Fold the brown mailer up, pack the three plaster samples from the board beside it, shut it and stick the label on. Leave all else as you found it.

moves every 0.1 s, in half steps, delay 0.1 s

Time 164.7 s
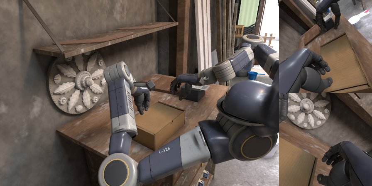C525 R544603461467591525437459567031t515524625i521570625m504570625r488571621l472573609e635558484 L503603432504600508449509414013t515467624i521439625m504439625r487438622l473436609e486595342

B495482433
B495483437
B496486445
B497489457
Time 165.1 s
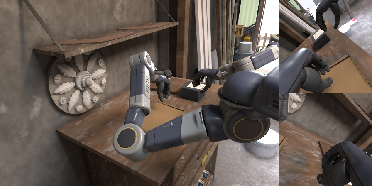C525 R572603475472591531452459577031t515524625i521570625m504570625r488571621l472573609e665558480 L526602454506600507433509426013t515467624i521439625m504439625r487438622l473436609e492595370

B498493471
B499497487
hold
hold
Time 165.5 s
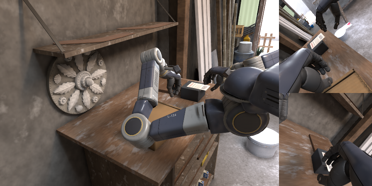C525 R579603478474591532456459580031t515524625i521570625m504570625r488571621l472573609e673558478 L533603459506600506430509430013t515467624i521439625m504439625r487438622l473436609e494595377

hold
hold
hold
R518510514509502504500 L474498465500492500500
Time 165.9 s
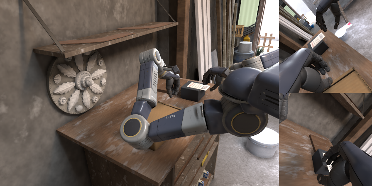C525 R580603478474591533456458579031t515524625i521570625m504570625r488571621l472573609e673558478 L532603458506600506430509429013t515467624i521439625m504439625r487438622l473436609e494595377

R533522529517502507500 L443500430500484500500
R539524532518502508500 L433500417500482500500e502518414
R539524530520502509500 L435498418500482500500e507514418
R539526532520502509500 L433498422500482500500e511516422
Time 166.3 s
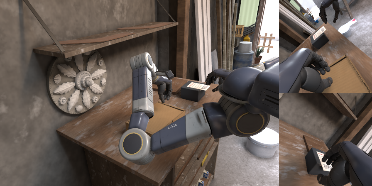C525 R587608485470584545460446574031t515524625i521570625m504570625r488571621l472573609e682563477 L518603443505600508440509421013t515467624i521439625m504439625r487438622l473436609e494599359

R537526535520502509500e540524489 L433500422499482502500e515514428
R537524535520504509500e538524488 L435500422497482501500e517512434
R536524533518504508500e538526488 L436498421498482499500e520510439
R536524533518502508500e537528485 L434498420500482500500e522508442
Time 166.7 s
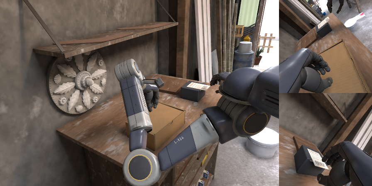C525 R595613493466575557465434566031t515524625i521570625m504570625r488571621l472573609e691569474 L503603426504600508452509413013t515467624i521439625m504439625r487438622l473436609e499603343

R538524534520502509500e535528484 L433500422500482500500e523504447
R538526534520502509500e533528484 L433500422498482499500e520500452
R534524532518502508500e526526485 L440498427497484501500e517496460
R523514518511502505500e515516491 L465498455499490502500
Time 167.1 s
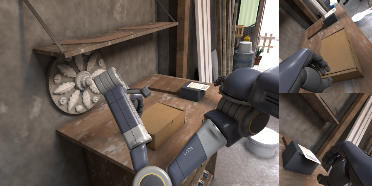C525 R603619502463562569470422555031t515524625i521570625m504570625r488571621l472573609e699575470 L487603408503600508465509407013t515467624i521439625m504439625r487438622l473436609e503603332

L489500485
hold
hold
hold
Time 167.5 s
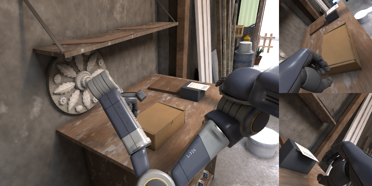C525 R603619502463562569471422555031t515524625i521570625m504570625r488571621l472573609e699576470 L486603407503600508465509407013t515467624i521439625m504439625r487438622l473436609e504603331

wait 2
R500498500 L503498499
hold
R503498499
R503498499
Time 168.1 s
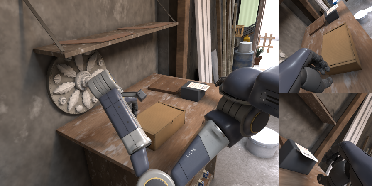C525 R603619502463562569471422555031t515524625i521570625m504570625r488571621l472573609e699576470 L486603407503600508465509407013t515467624i521439625m504439625r487438622l473436609e504603331

hold
R485502511
R456508531e458512521
R444508539e446512525
R452504532e457510519
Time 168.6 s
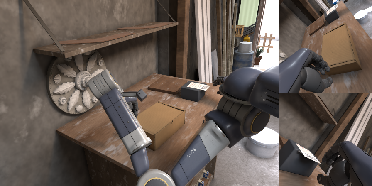C525 R595620508463562569471422555031t515524625i521570625m504570625r488571621l472573609e692577473 L486603407503600508465509407013t515467624i521439625m504439625r487438622l473436609e504603331

R463500526e464508513
R468498523e469506511
R478498517e477504508
R491498507
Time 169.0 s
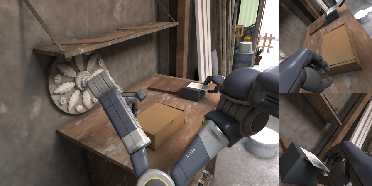C525 R588621513463562569471422555031t515524625i521570625m504570625r488571621l472573609e686579476 L486603407503600508465509407013t515467624i521439625m504439625r487438622l473436609e504603331

hold
hold
Rt500506500i500496500m500496500r500496500l500495500
hold
R501500498t500506500i500495500m500496500r500496500l500495500
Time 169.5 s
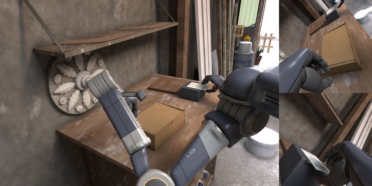C525 R587620514463562569471422555024t515528625i521567625m504567625r488568621l472569609e685578476 L486603407503600508465509407013t515467624i521439625m504439625r487438622l473436609e504603331

Rt500505500i500495500m500496500r500496500l500495500
Rt500504500i500495500m500496500r500496500l500495500
Rt500505500i500495500m500496500r500496500l500495500
Rt500505500i500495500m500495500r500496500l500495500
